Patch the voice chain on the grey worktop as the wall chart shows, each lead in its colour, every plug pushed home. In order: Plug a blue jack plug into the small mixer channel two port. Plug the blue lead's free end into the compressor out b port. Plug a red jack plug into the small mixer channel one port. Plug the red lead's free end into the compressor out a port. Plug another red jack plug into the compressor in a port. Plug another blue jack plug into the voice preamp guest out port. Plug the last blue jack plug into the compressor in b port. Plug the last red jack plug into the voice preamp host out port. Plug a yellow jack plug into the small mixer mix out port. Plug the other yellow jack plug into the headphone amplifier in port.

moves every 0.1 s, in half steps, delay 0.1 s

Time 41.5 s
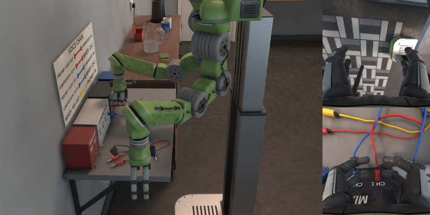C529 R441724666501600500488500401024t519480630i518520631m482520631r482480631e514672646 L479691467500600500502500600126t518574647i518426647m482426647r482574647e524653517

R558490532508564496500
R542502545509582494500
R531510550509588494500
R526512553509588491500
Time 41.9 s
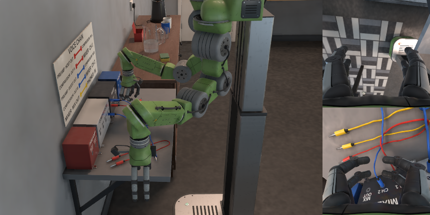C529 R453722675503600503443505418024t519480630i518520631m482520631r482480631e523673646 L479691467500600500502500600126t518574647i518426647m482426647r482574647e524653517

R526510553509588491500
R527510552507586490500
R527512552506588492500
R526522549504580491500
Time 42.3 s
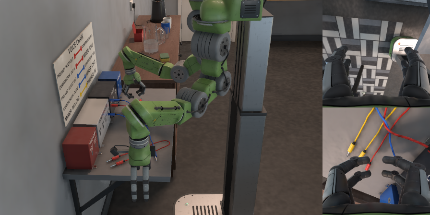C529 R458724687512599503406513469024t519480630i518520631m482520631r482480631e522675649 L479691467500600500502500600126t518574647i518426647m482426647r482574647e524653517

R524534545503564492500
R520538534502542494500
R513534519
R507524507500504500500
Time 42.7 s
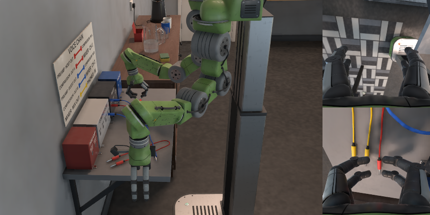C529 R462731696518598498402518510024t519480630i518520631m482520631r482480631e519677654 L479691467500600500502500600126t518574647i518426647m482426647r482574647e524653517

hold
Re489474522
Re489472522
hold
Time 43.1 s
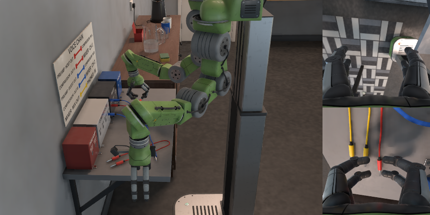C529 R463733697517598498402517511024t519480630i518520631m482520631r482480631e519677654 L479691467500600500502500600126t518574647i518426647m482426647r482574647e524653517

hold
hold
R501512496500498500500
R499526494500496500500
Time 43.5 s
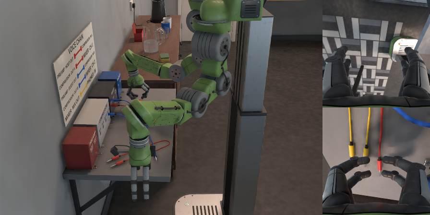C529 R463733697517599498402517511024t519480630i518520631m482520631r482480631e520676654 L479691467500600500502500600126t518574647i518426647m482426647r482574647e524653517

R499534494
R498536496502498501500
R499532494502498501500
R501524496
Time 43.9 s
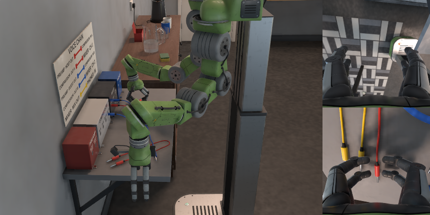C529 R462741697517598499402517509024t519480630i518520631m482520631r482480631e519678654 L479691467500600500502500600126t518574647i518426647m482426647r482574647e524653517

R502512497
hold
hold
hold
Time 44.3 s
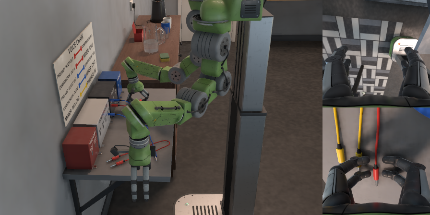C529 R462743697517599499402517508024t519480630i518520631m482520631r482480631e519679654 L479691467500600500502500600126t518574647i518426647m482426647r482574647e524653517

hold
hold
R504502495
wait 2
Rt500504500i500495500m500495500r500505500
hold
Rt500504500i500495500m500495500r500505500
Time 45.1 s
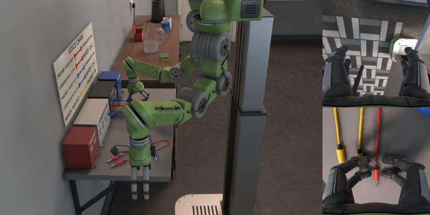C529 R462743696517599499402517508018t519483630i518517630m482516631r482483631e520679654 L479691467500600500502500600126t518574647i518426647m482426647r482574647e524653517

Rt500503500i500495500m500495500r500505500
Rt500503500i500495500m500495500r500505500
Rt500503500i500495500m500495500r500505500
Rt500504500i500495500m500501500r500500499
